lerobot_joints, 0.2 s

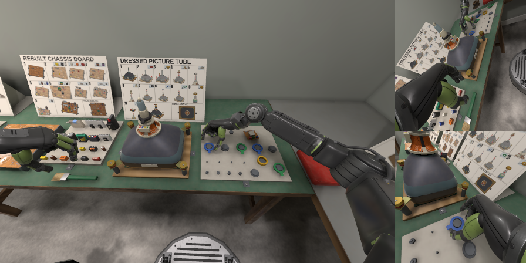R joints 63 35 -70 86 96 -54 2, 495 -37 36, -35 35 -87, 71 71 0, 38, tips 15 10 125, 15 84 125, 7 43 74, -10 40 66, -21 39 59. L joints 93 109 -82 123 114 -68 -33, 305 390 169, 1 1 -100, -70 71 0, 41, tips 15 -19 124, 24 -75 125, 7 -75 125, -10 -40 66, -22 -40 59. Torso joints 306. Base. Head 2 47. Camera 100 4 526, 68 2 -73, 3 -100 0
{"right_j1.pos": 62.5, "right_j2.pos": 35.5, "right_j3.pos": -69.9, "right_j4.pos": 85.9, "right_j5.pos": 96.2, "right_j6.pos": -53.6, "right_j7.pos": 1.9, "right_grip.pos": 40, "right_thumb_x.pos": 15.1, "right_thumb_y.pos": 10.0, "right_thumb_z.pos": 124.6, "right_index_x.pos": 14.6, "right_index_y.pos": 83.6, "right_index_z.pos": 125.2, "right_middle_x.pos": 6.5, "right_middle_y.pos": 43.1, "right_middle_z.pos": 74.2, "right_ring_x.pos": -9.9, "right_ring_y.pos": 40.1, "right_ring_z.pos": 65.7, "right_little_x.pos": -21.4, "right_little_y.pos": 39.1, "right_little_z.pos": 59.4, "left_j1.pos": 93.5, "left_j2.pos": 108.9, "left_j3.pos": -82.2, "left_j4.pos": 123.2, "left_j5.pos": 114.1, "left_j6.pos": -67.8, "left_j7.pos": -33.1, "left_grip.pos": 43, "left_thumb_x.pos": 14.8, "left_thumb_y.pos": -19.1, "left_thumb_z.pos": 124.3, "left_index_x.pos": 23.6, "left_index_y.pos": -75.0, "left_index_z.pos": 125.3, "left_middle_x.pos": 6.7, "left_middle_y.pos": -75.1, "left_middle_z.pos": 125.1, "left_ring_x.pos": -10.0, "left_ring_y.pos": -39.9, "left_ring_z.pos": 65.7, "left_little_x.pos": -21.6, "left_little_y.pos": -39.6, "left_little_z.pos": 59.2, "t1.pos": 305.6, "forward.pos": 0.0, "left.pos": 0.0, "turn_left.pos": 0.0, "pan.pos": 1.8, "tilt.pos": 47.0}

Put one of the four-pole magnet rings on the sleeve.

{"right_j1.pos": 60.9, "right_j2.pos": 35.2, "right_j3.pos": -69.7, "right_j4.pos": 84.8, "right_j5.pos": 96.4, "right_j6.pos": -52.6, "right_j7.pos": 0.0, "right_grip.pos": 40, "right_thumb_x.pos": 15.1, "right_thumb_y.pos": 10.0, "right_thumb_z.pos": 124.6, "right_index_x.pos": 14.6, "right_index_y.pos": 83.8, "right_index_z.pos": 125.2, "right_middle_x.pos": 6.6, "right_middle_y.pos": 43.2, "right_middle_z.pos": 73.5, "right_ring_x.pos": -9.9, "right_ring_y.pos": 40.0, "right_ring_z.pos": 65.8, "right_little_x.pos": -20.7, "right_little_y.pos": 38.7, "right_little_z.pos": 58.9, "left_j1.pos": 93.5, "left_j2.pos": 108.9, "left_j3.pos": -82.2, "left_j4.pos": 123.2, "left_j5.pos": 114.1, "left_j6.pos": -67.8, "left_j7.pos": -33.1, "left_grip.pos": 43, "left_thumb_x.pos": 14.8, "left_thumb_y.pos": -18.9, "left_thumb_z.pos": 124.3, "left_index_x.pos": 23.5, "left_index_y.pos": -75.1, "left_index_z.pos": 125.2, "left_middle_x.pos": 6.7, "left_middle_y.pos": -75.2, "left_middle_z.pos": 125.1, "left_ring_x.pos": -10.0, "left_ring_y.pos": -39.9, "left_ring_z.pos": 65.7, "left_little_x.pos": -21.6, "left_little_y.pos": -39.7, "left_little_z.pos": 59.0, "t1.pos": 305.6, "forward.pos": 0.0, "left.pos": 0.0, "turn_left.pos": 0.0, "pan.pos": 1.7, "tilt.pos": 47.0}
